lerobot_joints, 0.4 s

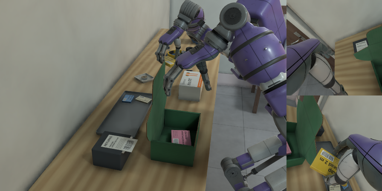R joints 145 57 -64 118 93 -91 39, 480 -159 272, 1 0 -100, 91 42 1, 53, tips 15 13 125, 24 81 125, 7 81 125, -10 43 56. L joints 153 58 -62 100 86 -109 39, 502 279 352, 0 0 -100, -100 0 0, 96, tips 15 12 123, 21 -106 124, 4 -106 125, -13 -107 122. Torso joints 219. Base. Camera 689 1015 720, -7 -88 -46, -100 9 -1
{"right_j1.pos": 145.1, "right_j2.pos": 56.8, "right_j3.pos": -64.1, "right_j4.pos": 117.7, "right_j5.pos": 93.5, "right_j6.pos": -91.0, "right_j7.pos": 38.7, "right_grip.pos": 55, "right_thumb_x.pos": 15.1, "right_thumb_y.pos": 12.8, "right_thumb_z.pos": 124.6, "right_index_x.pos": 23.8, "right_index_y.pos": 80.6, "right_index_z.pos": 125.0, "right_middle_x.pos": 6.6, "right_middle_y.pos": 81.0, "right_middle_z.pos": 125.1, "right_ring_x.pos": -10.2, "right_ring_y.pos": 42.6, "right_ring_z.pos": 55.9, "left_j1.pos": 153.3, "left_j2.pos": 58.2, "left_j3.pos": -61.6, "left_j4.pos": 99.6, "left_j5.pos": 86.4, "left_j6.pos": -108.7, "left_j7.pos": 39.2, "left_grip.pos": 100, "left_thumb_x.pos": 15.0, "left_thumb_y.pos": 12.0, "left_thumb_z.pos": 123.1, "left_index_x.pos": 21.1, "left_index_y.pos": -105.7, "left_index_z.pos": 124.2, "left_middle_x.pos": 4.0, "left_middle_y.pos": -106.2, "left_middle_z.pos": 125.3, "left_ring_x.pos": -12.5, "left_ring_y.pos": -106.9, "left_ring_z.pos": 121.5, "t1.pos": 219.1, "forward.pos": 0.0, "left.pos": 0.0, "turn_left.pos": 0.0}

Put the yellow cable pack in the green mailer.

{"right_j1.pos": 153.7, "right_j2.pos": 43.3, "right_j3.pos": -68.8, "right_j4.pos": 131.0, "right_j5.pos": 92.5, "right_j6.pos": -99.8, "right_j7.pos": 79.7, "right_grip.pos": 40, "right_thumb_x.pos": 15.9, "right_thumb_y.pos": 24.8, "right_thumb_z.pos": 123.5, "right_index_x.pos": 23.3, "right_index_y.pos": 74.6, "right_index_z.pos": 124.4, "right_middle_x.pos": 6.4, "right_middle_y.pos": 75.1, "right_middle_z.pos": 124.1, "right_ring_x.pos": -10.1, "right_ring_y.pos": 41.7, "right_ring_z.pos": 56.3, "left_j1.pos": 153.3, "left_j2.pos": 58.2, "left_j3.pos": -61.5, "left_j4.pos": 99.5, "left_j5.pos": 86.4, "left_j6.pos": -108.7, "left_j7.pos": 39.1, "left_grip.pos": 100, "left_thumb_x.pos": 15.0, "left_thumb_y.pos": 12.0, "left_thumb_z.pos": 123.1, "left_index_x.pos": 21.1, "left_index_y.pos": -105.7, "left_index_z.pos": 124.2, "left_middle_x.pos": 4.0, "left_middle_y.pos": -106.2, "left_middle_z.pos": 125.3, "left_ring_x.pos": -12.5, "left_ring_y.pos": -106.9, "left_ring_z.pos": 121.5, "t1.pos": 218.8, "forward.pos": 0.0, "left.pos": -0.1, "turn_left.pos": 0.0}
